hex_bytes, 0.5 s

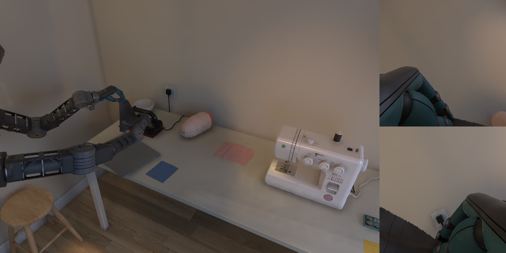R -292 787 1317, -44 34 83, 75 -37 55, 0, tips 16 42 125, 22 51 126, 4 47 126, -12 47 122. L -371 685 1337, 62 67 40, -56 74 -37, 0, tips 16 -43 124, 22 -52 126, 5 -47 125, -12 -47 122. Base. Camera 1735, 0 54 84, 100 0 0

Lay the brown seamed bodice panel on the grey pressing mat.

76391A6E488550F4B6FFF8008008008008008008008008008008008007C18299B183C92C914FFF800800800800800800800800800800800800800800800
